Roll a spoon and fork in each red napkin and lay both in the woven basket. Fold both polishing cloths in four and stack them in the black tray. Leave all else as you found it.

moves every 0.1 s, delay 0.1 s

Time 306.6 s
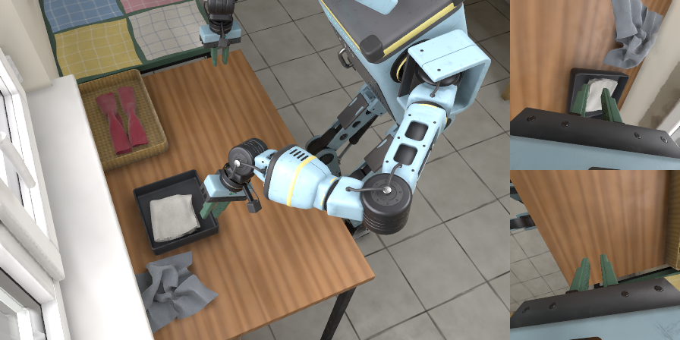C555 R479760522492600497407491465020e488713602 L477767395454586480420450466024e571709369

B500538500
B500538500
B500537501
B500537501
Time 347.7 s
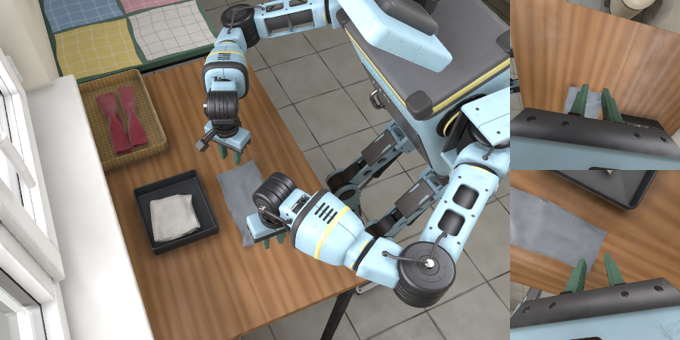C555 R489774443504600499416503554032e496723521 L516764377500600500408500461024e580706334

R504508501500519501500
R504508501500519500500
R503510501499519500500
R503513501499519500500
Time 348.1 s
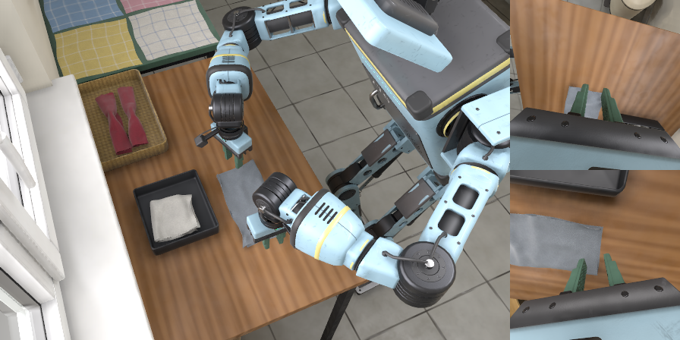C555 R491777444502600498434502575032e497726523 L516764377500600500408500461024e580706334

R503515501499519499500e502507504
R503514500499516499500
R501510500499511499500
R501506500
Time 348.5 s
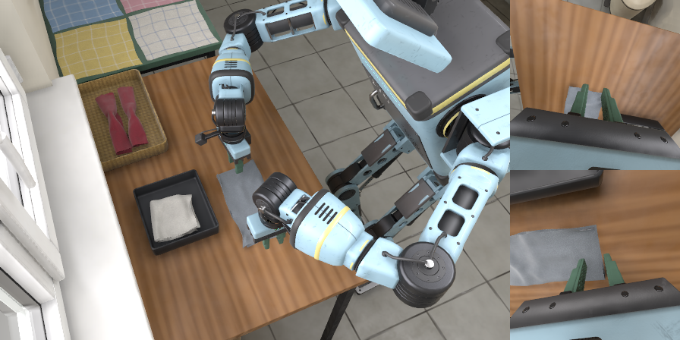C555 R492783444502600496455504589032e498730524 L516764377500600500408500461024e580707334

R500502501500502500500
hold
R500500500
R500501500
R500506500
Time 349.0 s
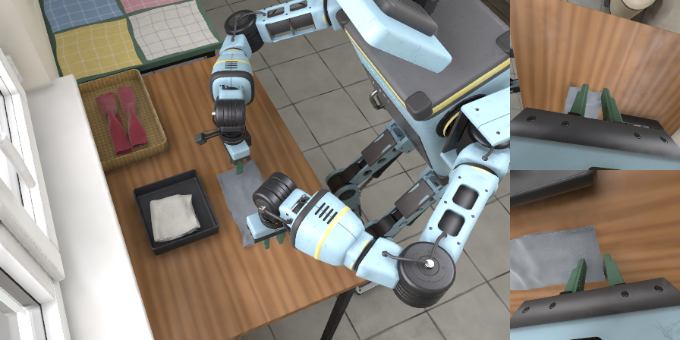C555 R492784444502600496458505591032e498731525 L516764377500600500408500461024e580707334

R500511500
R501513500
R500511500
R500507500
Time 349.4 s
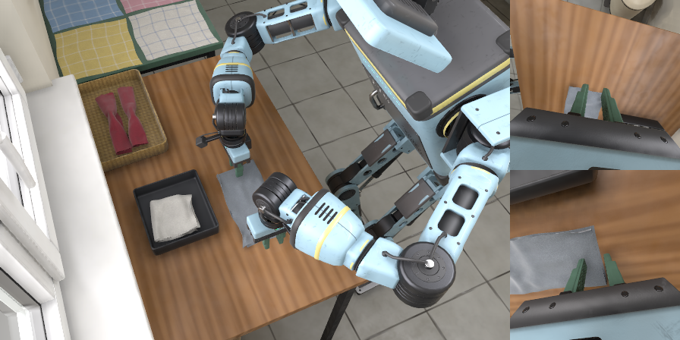C555 R492788444502600496458505591032e499732524 L516764377500600500408500461024e580707334

hold
hold
R500503500500500500497
hold
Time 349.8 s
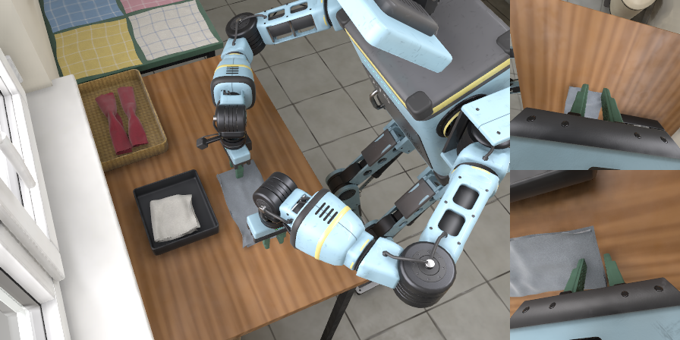C555 R492789444502600496458504591032e499733524 L516764377500600500408500461024e580707334

R500503498499500499496
hold
R501503498499499500494
R501503497499499500500
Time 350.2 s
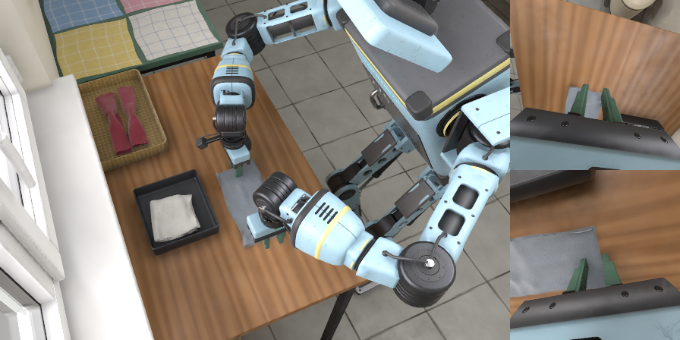C555 R492789445502600497459504591026e499733524 L516764377500600500408500461024e580707334

hold
R501503498499500499496
R501503498
R501503499
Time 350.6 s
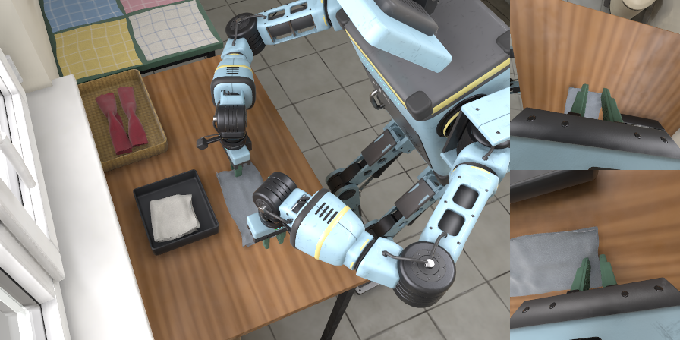C555 R492789444502600496458504591018e499733524 L516764377500600500408500461024e580707334

hold
R501503498500500500497
hold
hold
